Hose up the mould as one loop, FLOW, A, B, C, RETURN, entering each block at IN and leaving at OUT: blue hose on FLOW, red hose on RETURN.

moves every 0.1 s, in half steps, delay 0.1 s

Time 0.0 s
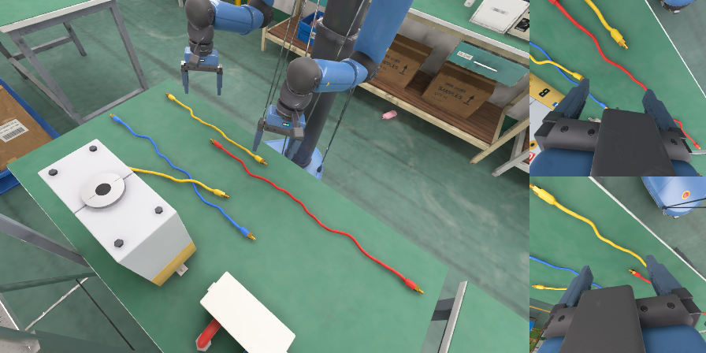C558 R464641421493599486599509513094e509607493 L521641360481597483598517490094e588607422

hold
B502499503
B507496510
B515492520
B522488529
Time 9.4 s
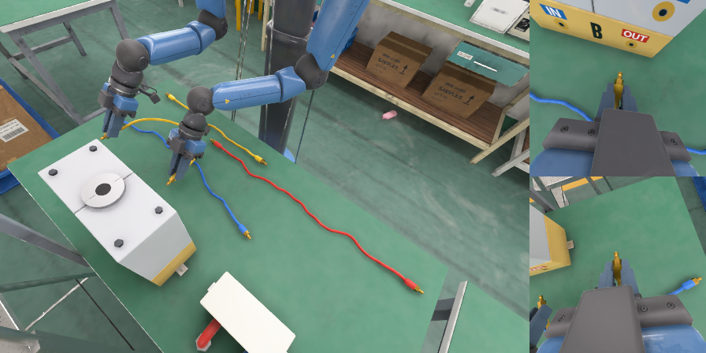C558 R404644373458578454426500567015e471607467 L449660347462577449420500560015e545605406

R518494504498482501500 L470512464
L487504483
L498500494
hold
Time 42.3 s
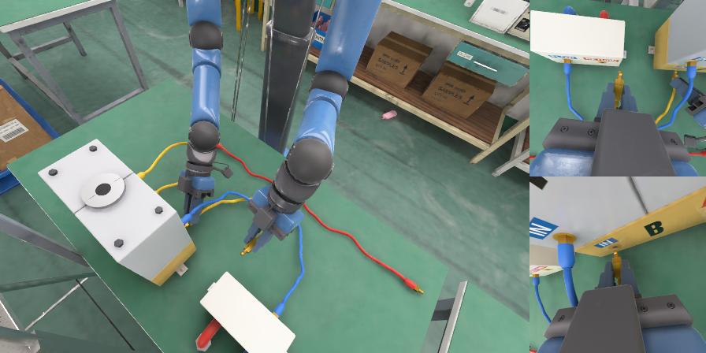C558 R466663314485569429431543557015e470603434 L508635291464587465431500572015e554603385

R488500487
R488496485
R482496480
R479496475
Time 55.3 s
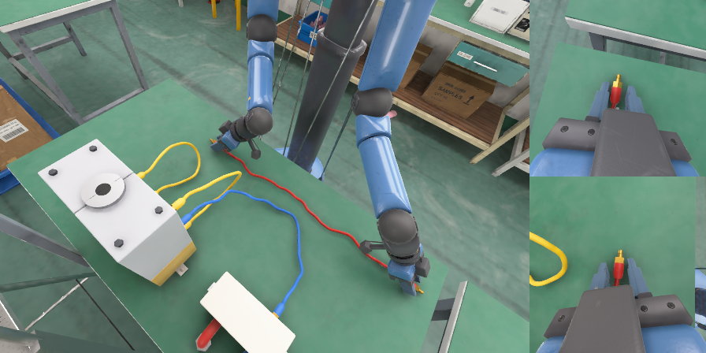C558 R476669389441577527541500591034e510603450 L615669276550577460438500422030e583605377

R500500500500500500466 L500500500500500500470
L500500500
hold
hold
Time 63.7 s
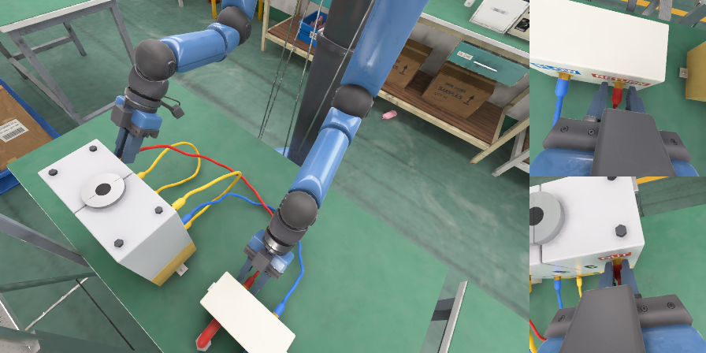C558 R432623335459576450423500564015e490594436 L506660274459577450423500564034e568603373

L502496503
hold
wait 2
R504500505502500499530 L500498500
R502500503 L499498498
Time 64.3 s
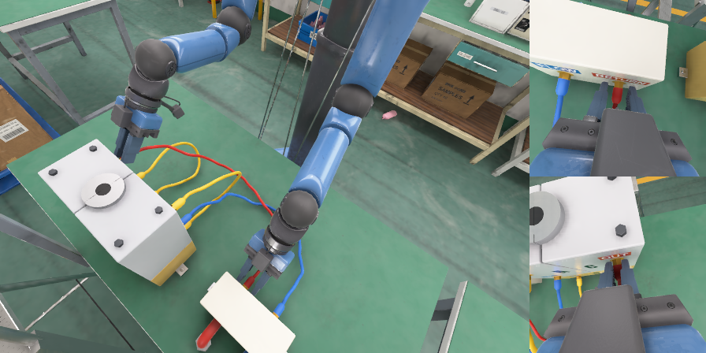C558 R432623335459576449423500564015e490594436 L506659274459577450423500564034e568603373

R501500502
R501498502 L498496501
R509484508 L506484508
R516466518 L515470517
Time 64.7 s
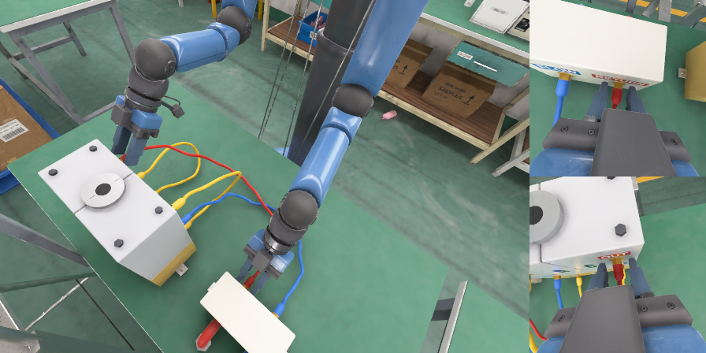C558 R432623336459576450423500564044e490594436 L506659274459577450423500564034e568603373

R527450533 L525450531
R538438544 L535436544
R544436552 L544436552
R542444554 L544444552
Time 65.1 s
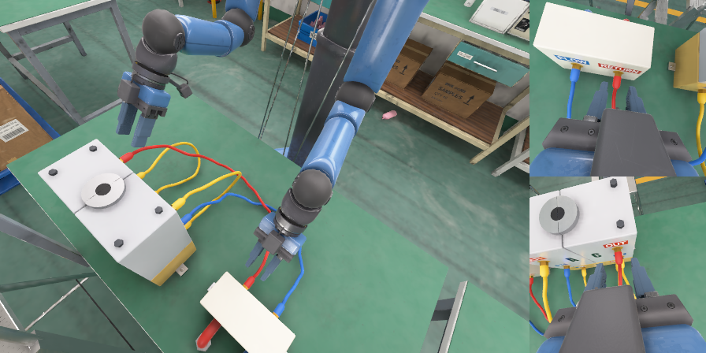C558 R439611343459576450423500563045e492596440 L512647282459577450423500564034e572605381

R532460541 L534458540
R522476526 L522474526
R509490513 L508490511
L501498502
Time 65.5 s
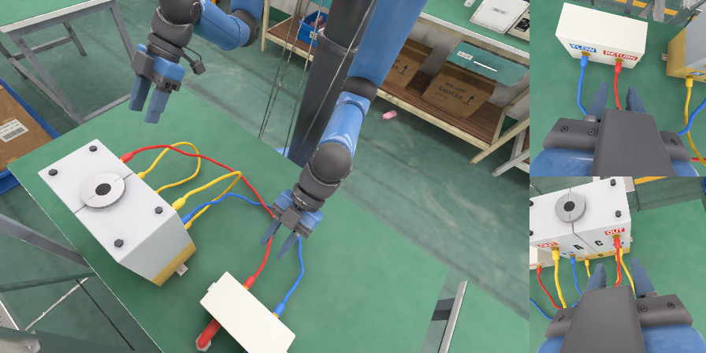C558 R445604352459576450423500563045e496599444 L519639290459576450423500564034e577607390

R499500498
hold
hold
hold
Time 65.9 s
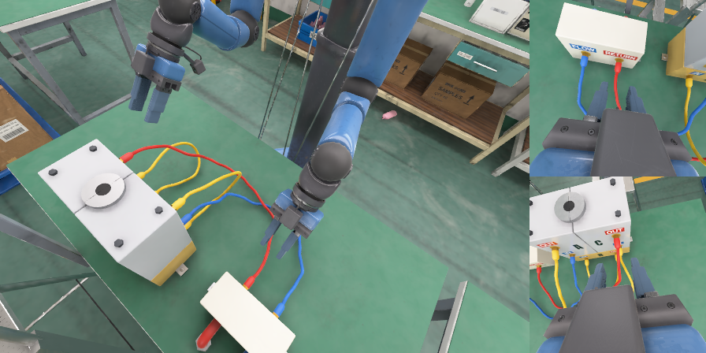C558 R445604352459576450423500564045e496599445 L519639290459577450423500564034e578607390

hold
hold
hold
hold
hold
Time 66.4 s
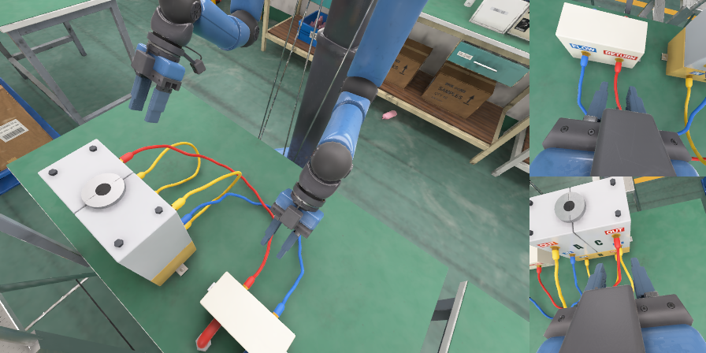C558 R445604352459576450423500564045e496599445 L519639290459577450423500564034e578607390

hold
hold
hold
hold
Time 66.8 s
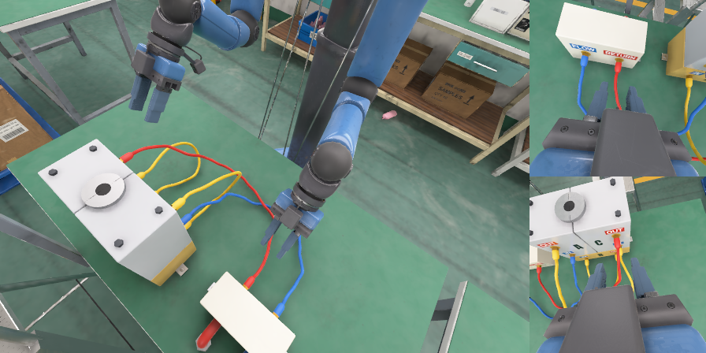C558 R445604352459576450423500564045e496599445 L519639290459577450423500564034e578607390

hold
hold
hold
hold
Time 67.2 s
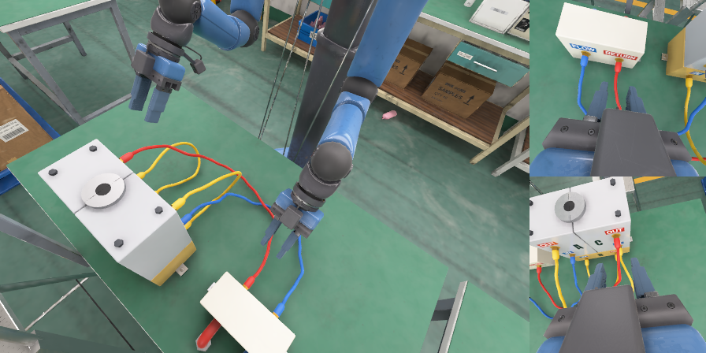C558 R445604352459576450423500564045e496599445 L519639290459577450423500564034e578607390

done
